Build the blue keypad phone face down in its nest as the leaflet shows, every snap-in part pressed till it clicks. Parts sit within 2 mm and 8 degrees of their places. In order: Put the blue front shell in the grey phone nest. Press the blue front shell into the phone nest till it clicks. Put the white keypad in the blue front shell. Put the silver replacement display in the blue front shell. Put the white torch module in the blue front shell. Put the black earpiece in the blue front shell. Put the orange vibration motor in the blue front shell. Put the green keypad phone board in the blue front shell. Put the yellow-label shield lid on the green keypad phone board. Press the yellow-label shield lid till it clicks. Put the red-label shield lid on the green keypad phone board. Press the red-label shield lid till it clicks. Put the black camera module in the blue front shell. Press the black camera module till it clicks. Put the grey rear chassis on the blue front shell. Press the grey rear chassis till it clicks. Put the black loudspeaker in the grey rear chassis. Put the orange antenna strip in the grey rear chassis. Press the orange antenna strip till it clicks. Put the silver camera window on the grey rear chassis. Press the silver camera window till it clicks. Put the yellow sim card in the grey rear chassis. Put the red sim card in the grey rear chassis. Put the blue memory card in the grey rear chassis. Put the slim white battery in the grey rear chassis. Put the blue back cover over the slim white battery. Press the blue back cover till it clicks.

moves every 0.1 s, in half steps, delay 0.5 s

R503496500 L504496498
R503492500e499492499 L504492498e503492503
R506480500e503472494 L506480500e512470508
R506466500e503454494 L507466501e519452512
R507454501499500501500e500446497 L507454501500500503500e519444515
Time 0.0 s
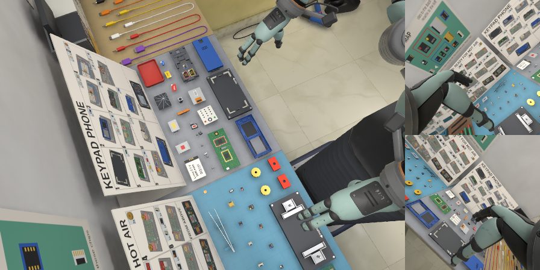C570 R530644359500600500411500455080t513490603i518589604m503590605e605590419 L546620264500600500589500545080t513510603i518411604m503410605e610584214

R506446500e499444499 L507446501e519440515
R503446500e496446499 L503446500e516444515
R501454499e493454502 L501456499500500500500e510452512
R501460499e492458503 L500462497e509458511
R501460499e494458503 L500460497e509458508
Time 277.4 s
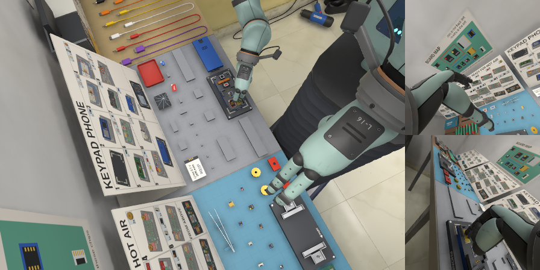C570 R521692351492597478466476409000t517537567i515538604m505537563e509609434 L525584273500600500572500570080t513510603i518411604m503410605e609541256

R503500500
R501498499
R499498499
R497498497
hold
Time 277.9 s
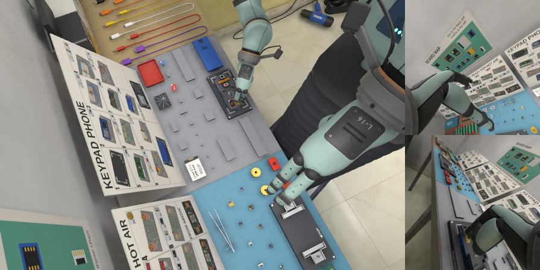C570 R522692351491597478466476409000t517537567i515541605m505537563e509609435 L525584274500600500572500570080t513510603i518411604m503410605e609541256

Ri499500500
hold
R503494500
R501490501
R494482503506500497500
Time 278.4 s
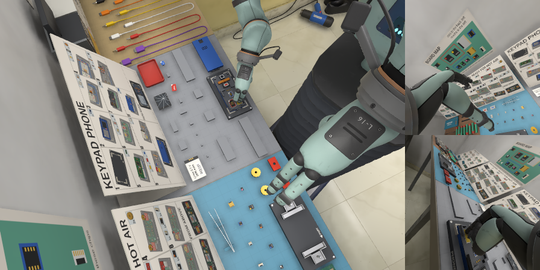C570 R522692351492597477466476409000t517537567i515540605m505537563e509609434 L525584274500600500572500570080t513510603i518411604m503410605e609541256

R490480505511500497500
R493486505
R499492501
hold
hold
R490498505508500497500
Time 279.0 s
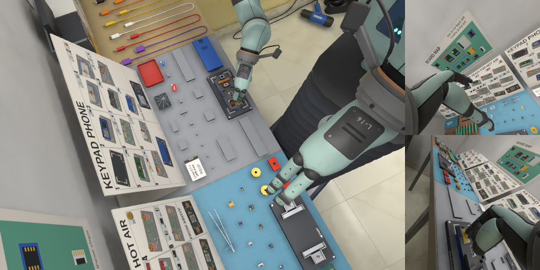C570 R521691352493598479466478409000t517537567i514540605m505537563e509606434 L525584274500600500572500570080t513510603i518411604m503410605e609541256

R481496509517500494500
R486494506513500495500
R496496502
hold
hold
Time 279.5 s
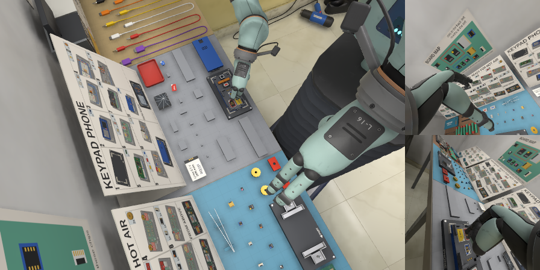C570 R520689352493598482466481408000t517537567i514540605m505537563e508604434 L525584273500600500572500570080t513510603i518411604m503410605e609541256

hold
Rt500500506i499507502
Rt499493525i498523504
Rt496473535i498534502
Rt496457528i500539498
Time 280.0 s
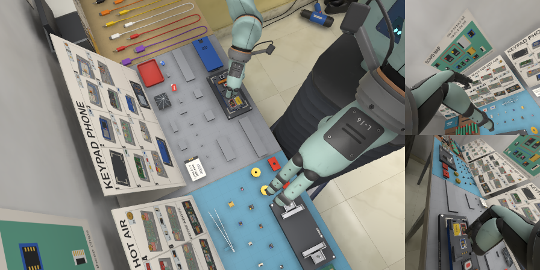C570 R516689354497599490465490407000t517537567i514540605m505537563e506600432 L525584273500600500572500570080t513510603i518411604m503410605e609541256

Rt497462512
Rt499476500
Ri500508497
hold
Rt500501500i500499500
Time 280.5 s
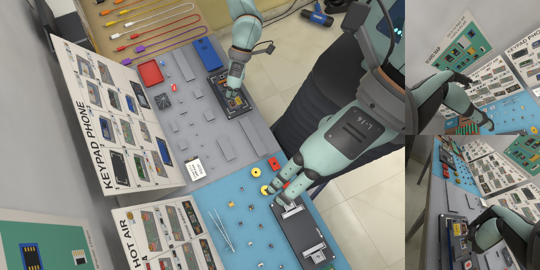C570 R516689354497599490465490407006t516530592i513560608m505537563e506600432 L525584273500600500572500570080t513510603i518411604m503410605e609541256

R499498501500502500500t500509499i500494498
R492496503501506499500t500513495i500489491
R482496508501512499500t500515488i500490489
R472498510500518497500t500511488i500491488
R464498513501526496500t500510492i500491493
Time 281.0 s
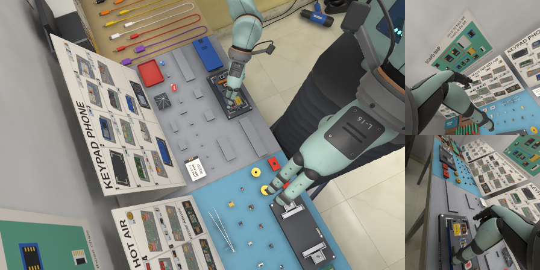C570 R517689354496599490465490407058t513491603i513585605m505537563e506600432 L525584274500600500572500570080t513510603i518411604m503410605e610541256

R455496516501532496500t501510497i501490497
R448496518500534494500t501511499i501491499
R446498518500534494500t501511500i501489500e497486497
R444500520500536494500i501495500
R444502520498536496500i501495500
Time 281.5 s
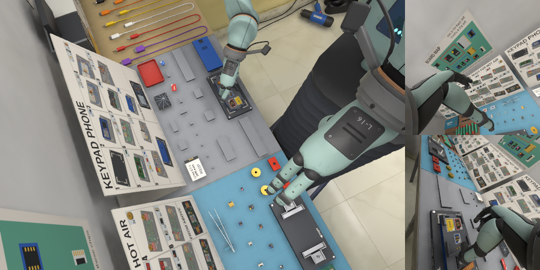C570 R511689356498600491454491411031t513509592i513569593m505537563e506599433 L525584273500600500572500570080t513510603i518411604m503410605e609541256

R444506520498536496500t500498500
R446508521498536496500t499493499i500497499m500500499
R447508520497536494500t500499499i500499500
R447510520497536494500t500500499i500499500
R448510518498534496500i500499500m500500499
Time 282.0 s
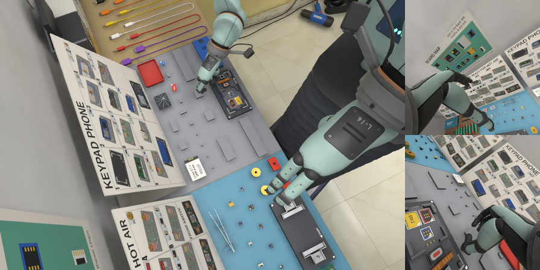C570 R496690361501600491427495431010t514524591i515556592m505537563e506595433 L525584273500600500572500570080t513510603i518411604m503410605e610541256

R451508518497532497500t501502500i499500500m500500501
R458506516497528497500t500501500i500499500m500500501
R467506513499524499500m500500499
R478502510499518499500t500502500i500501500m500500501
R487500505500510500500t500501500i500500499m500500499
